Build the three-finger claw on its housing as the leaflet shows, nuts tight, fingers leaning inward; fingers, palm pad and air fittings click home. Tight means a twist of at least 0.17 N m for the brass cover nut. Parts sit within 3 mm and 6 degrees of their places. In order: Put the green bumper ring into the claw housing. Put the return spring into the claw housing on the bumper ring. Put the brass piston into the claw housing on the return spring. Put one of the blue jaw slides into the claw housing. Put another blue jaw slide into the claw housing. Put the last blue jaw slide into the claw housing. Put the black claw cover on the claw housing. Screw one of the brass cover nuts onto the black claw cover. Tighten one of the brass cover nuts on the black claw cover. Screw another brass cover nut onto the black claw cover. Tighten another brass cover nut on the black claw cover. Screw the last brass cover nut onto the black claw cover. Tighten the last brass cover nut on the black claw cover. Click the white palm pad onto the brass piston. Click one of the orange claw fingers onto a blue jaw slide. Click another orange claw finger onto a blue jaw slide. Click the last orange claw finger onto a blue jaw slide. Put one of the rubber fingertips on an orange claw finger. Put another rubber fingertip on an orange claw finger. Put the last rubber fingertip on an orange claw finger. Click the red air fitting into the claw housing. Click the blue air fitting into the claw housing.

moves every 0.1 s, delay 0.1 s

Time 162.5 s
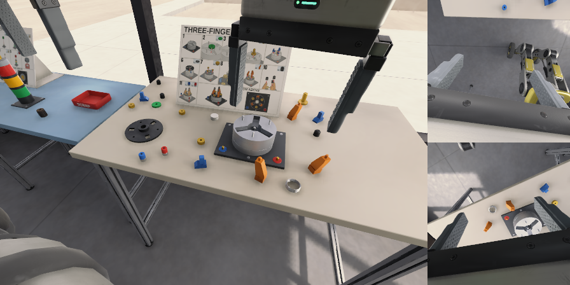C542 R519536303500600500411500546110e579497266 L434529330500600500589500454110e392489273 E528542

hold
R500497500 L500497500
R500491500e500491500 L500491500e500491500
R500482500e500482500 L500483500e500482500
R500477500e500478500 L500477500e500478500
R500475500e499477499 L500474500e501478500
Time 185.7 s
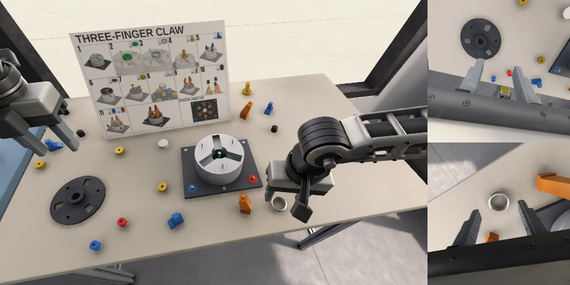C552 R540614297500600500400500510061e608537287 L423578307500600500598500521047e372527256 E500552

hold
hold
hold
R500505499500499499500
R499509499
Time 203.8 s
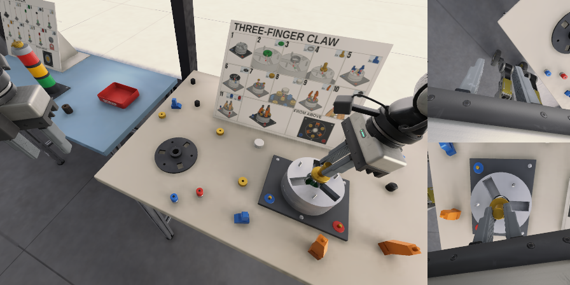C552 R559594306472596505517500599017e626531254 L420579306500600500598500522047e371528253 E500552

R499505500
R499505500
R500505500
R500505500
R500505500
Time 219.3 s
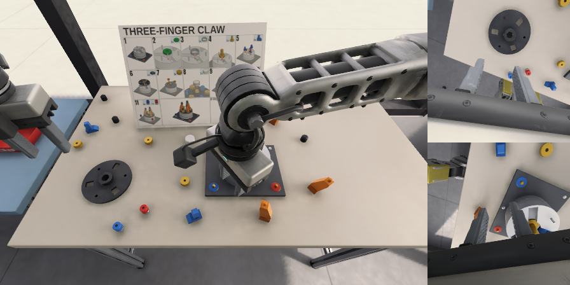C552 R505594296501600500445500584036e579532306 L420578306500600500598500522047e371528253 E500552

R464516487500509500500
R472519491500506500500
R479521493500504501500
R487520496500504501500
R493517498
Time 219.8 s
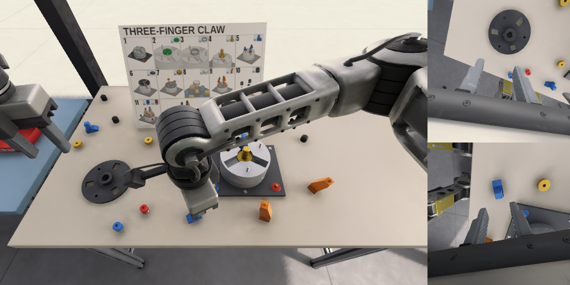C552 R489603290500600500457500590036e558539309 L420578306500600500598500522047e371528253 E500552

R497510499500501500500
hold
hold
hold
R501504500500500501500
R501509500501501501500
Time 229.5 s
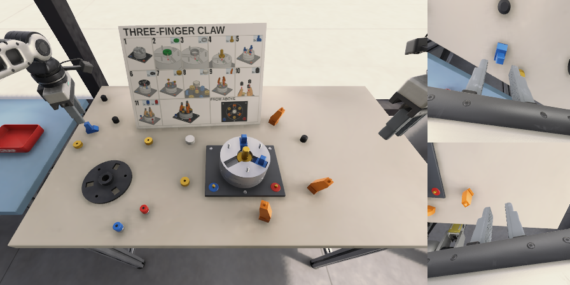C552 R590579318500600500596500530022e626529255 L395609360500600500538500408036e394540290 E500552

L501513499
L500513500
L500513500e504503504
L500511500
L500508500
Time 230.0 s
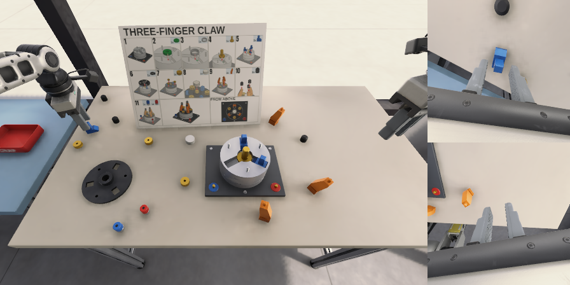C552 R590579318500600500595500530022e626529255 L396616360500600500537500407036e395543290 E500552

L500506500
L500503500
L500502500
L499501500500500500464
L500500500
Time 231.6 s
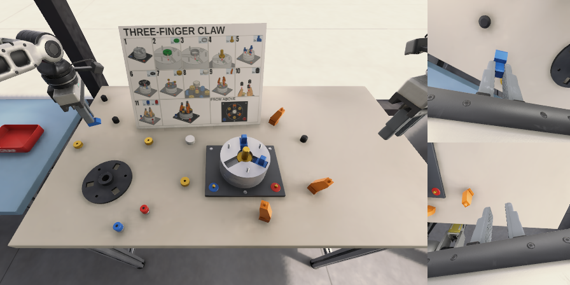C552 R590579318500600500595500530022e626529255 L407606356500600500538500407013e391539287 E500552

L551486481e499491500
L554489480500498499500e503494504
L554491479499498499500e506497506
L555493479499498499500e512498512
L555495479499497500500
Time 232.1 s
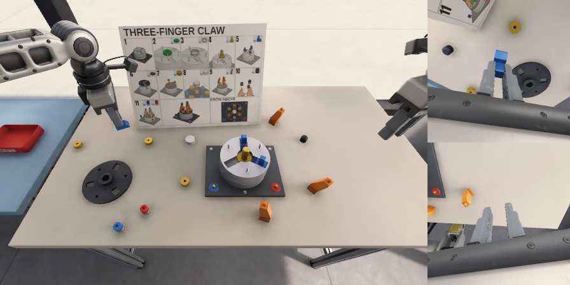C552 R590579318500600500595500530022e626529256 L432600347500600500541500409013e391535288 E500552

R500500500 L555495480500497500500
L555495480500497499500
L554497479
L554497480500498500500e529498519
Re499498500 L555498480500497500500
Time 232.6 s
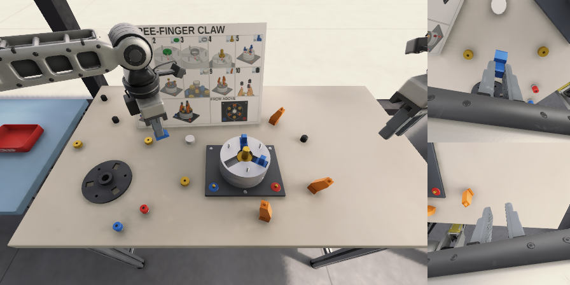C552 R590578318500600500595500530022e626529256 L466596334500600500546500411013e402535297 E500552

L555498480
L554499479500498499500
L553500480500498499500
L550500481500499500500
L545500483500499500500
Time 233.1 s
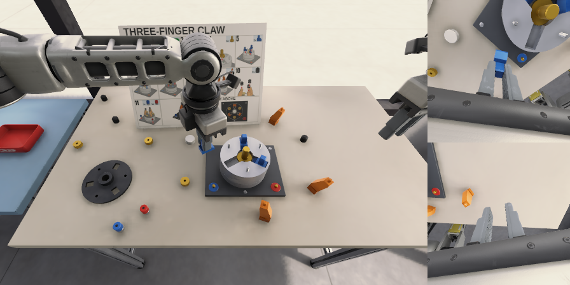C552 R590579318500600500595500530022e626528255 L496596323500600500549500413013e423535306 E500552

L533500488
L521500492
L510500496
hold
hold
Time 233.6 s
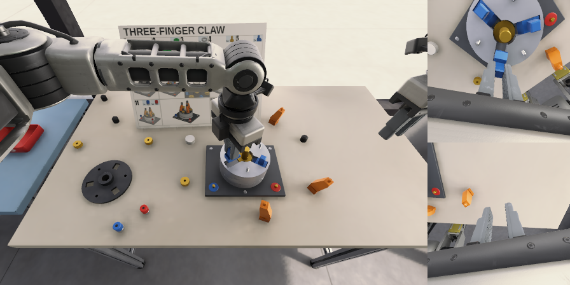C552 R590579318500600500595500530022e626528256 L509596318500600500550500413013e437537309 E500552

hold
L500501500501500501500
L500503500504500502500
L501505500506499503500
L501505500507499504500e509493501
L500504499507500504500e510492501
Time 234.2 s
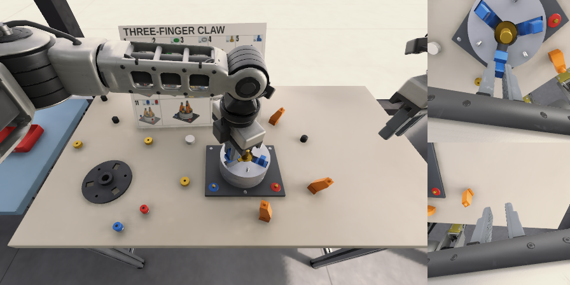C552 R590579318500600500595500530022e626528255 L509597318497600505551506414013e439536309 E500552

L500504499506500503500e506499500
L500505500e504502500
L500506500
L500505500
L500505500
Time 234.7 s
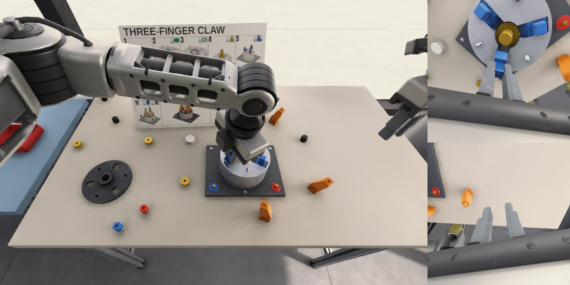C552 R590579318500600500595500530022e626528255 L509600318493599513550515415013e442535309 E500552

L501504499499500500500
L501502498497500499500
L500502500495500497500
L499503501493500495500
L499504501493500496500
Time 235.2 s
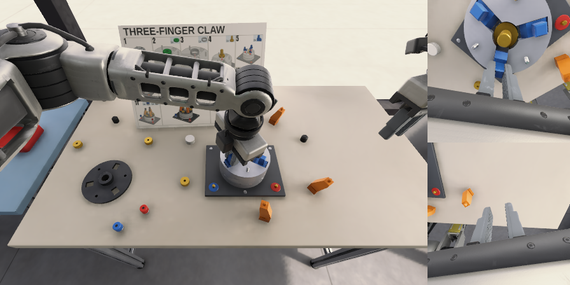C552 R590578318500600500595500530022e626528255 L509602318495599509551510414013e441537309 E500552

L500505501495500497500
L500505501497500498500
L500504500498500499500
L500503500
hold
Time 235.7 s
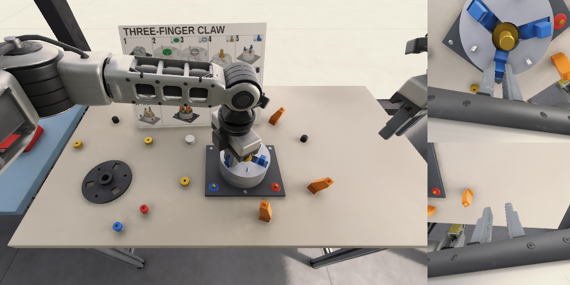C552 R590578318500600500595500530022e626528255 L509605318500600500551500414013e438540308 E500552

hold
hold
L500500500500500500510
L500500500500500500509
hold
hold
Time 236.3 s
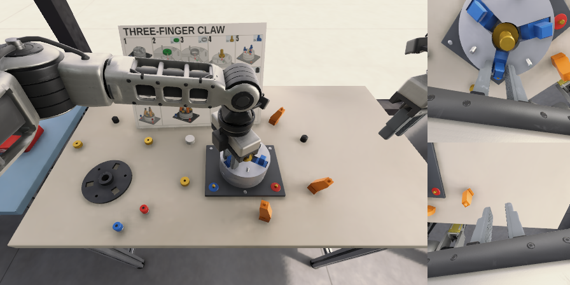C552 R590578318500600500595500530022e626528255 L509605318500600500551500414022e438540308 E500552

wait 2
L500490500
L498481500
L492481500
L482486499
L467491499500499500500
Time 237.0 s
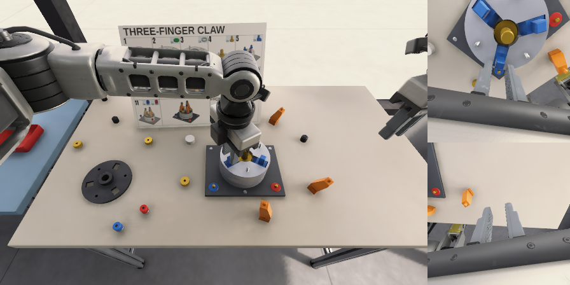C552 R590578318500600500595500530022e626528256 L508599318500600500551500414022e436537309 E500552

L454495498500497500536
L446498498500496500500e449495486
L442500498500495500500e448493481
L441501497499495501500
L442502497499494501500
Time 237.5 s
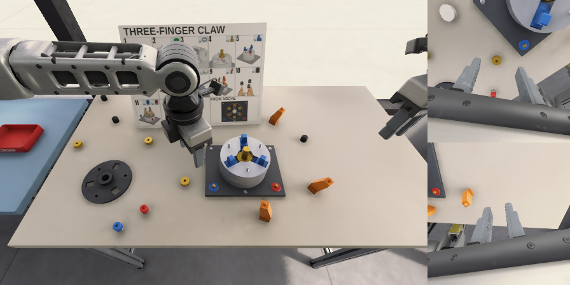C552 R590578318500600500595500530022e626528255 L482596317501600501556500417058e412534302 E500552

L442504497500493500500
L442505497500493500500
L442507498500494501500
L444510498499494501500e466497460
L449513497499495500500
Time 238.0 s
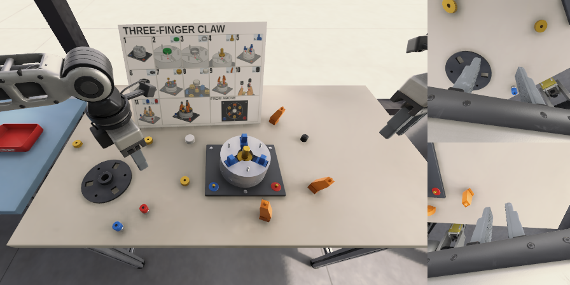C552 R590578318500600500595500530022e626528255 L450598315500600501565500424058e386534282 E500552

L455516498500496500500
L464520499500497501500
L473521500500498501500
L484521500
L492518499500499500500
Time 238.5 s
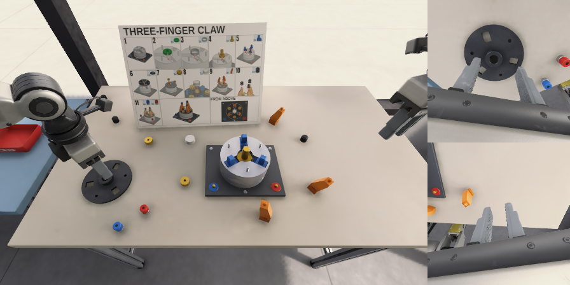C552 R590578318500600500595500530022e626528255 L427608314500600500571500429058e376536267 E500552

L497510500
hold
hold
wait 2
L501504499
L502509499
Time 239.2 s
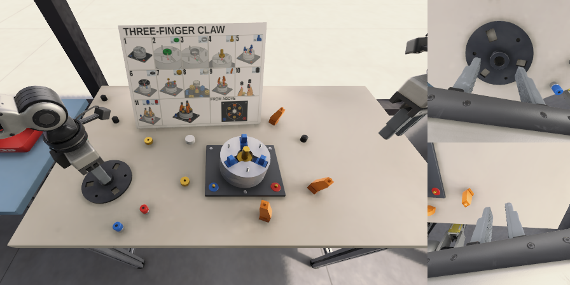C552 R590578318500600500595500530022e626528255 L425613314500600500571500430058e376537266 E500552

L501514499
L500516500500500501500
L500514500
L500509500
L500505500
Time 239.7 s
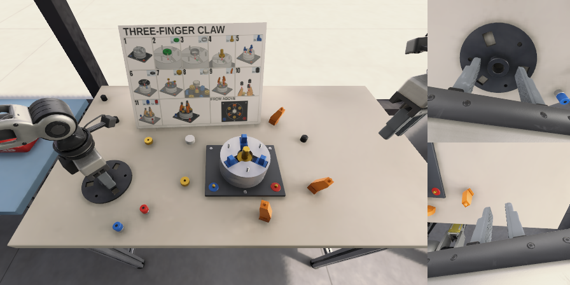C552 R590578318500600500595500530022e626528255 L426619314500600500571500430058e377539268 E500552

L500503500
hold
hold
L500500500500500500460
L500500500500500500460
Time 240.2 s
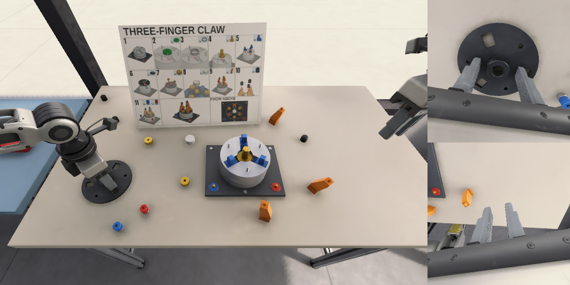C552 R590578318500600500595500530022e626528255 L426621314499600500571500430058e377540268 E500552

L500500500500500500462
hold
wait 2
L500491500
L501480500
L506471501501499500500e498488499
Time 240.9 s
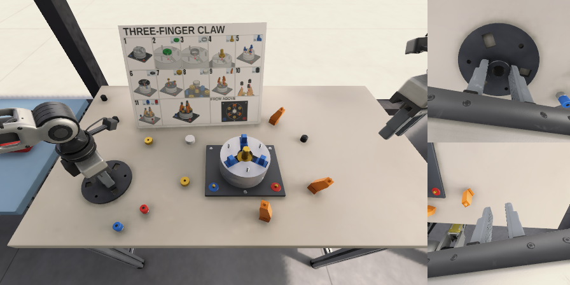C552 R590578318500600500595500530022e626528255 L426620314499600500571500430034e377540267 E500552

L512467501
L519467502500498500500
L527471503
L534475504499498500500
L539478504500497499500
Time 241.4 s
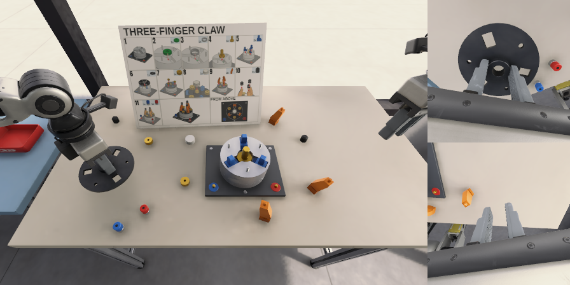C552 R590578318500600500595500530022e626528255 L434604315499600501573501432034e378535271 E500552

L544481505500496499500
L549484505500496500500e530494537
L552487505500495500500e536493538
L554490506500495500500
L556492506500495499500
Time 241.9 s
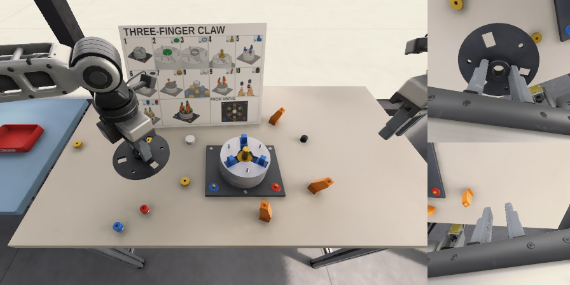C552 R590578318500600500595500530022e626528255 L459594317500600500578500437034e393532290 E500552

L557493506500495499500
L557495505500495499500
L556497506501495500500
L556499506501496500500e554497517
Re500499500 L556499506501497499500
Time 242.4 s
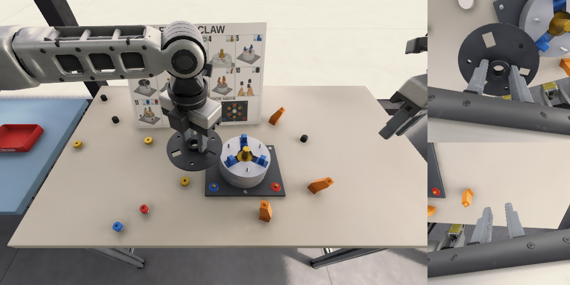C552 R590578318500600500595500530022e626528255 L487591320500600500583500445034e420533306 E500552

L552500506501497499500
L546503505
L533506504500499499500
L519505503
L508503502
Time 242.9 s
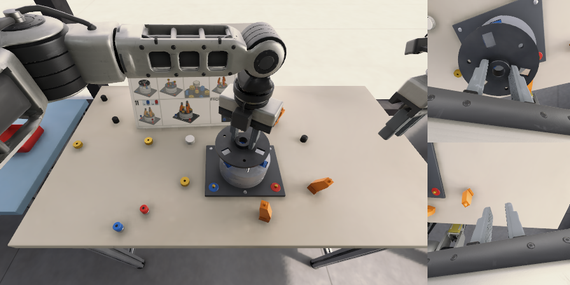C552 R590579318500600500595500530022e626528255 L516592323500600500586500449034e446533309 E500552

hold
hold
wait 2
L500500500
L500502500500500501500
L500504500499500501500
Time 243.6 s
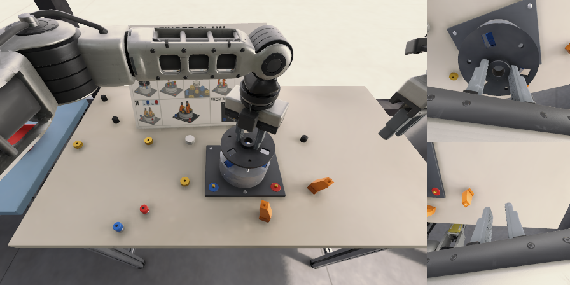C552 R590579318500600500595500530022e626528255 L519593324501600500586500449034e448534309 E500552

L500504500499500501500
L500504500
L500504500
L500504500
L500504500
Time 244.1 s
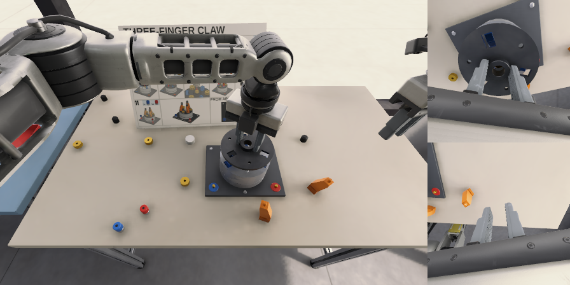C552 R590579318500600500595500530022e626528255 L519596324499600500586500449034e449536309 E500552

L500504500
L500505500
L500505500
L500505500
L500504500
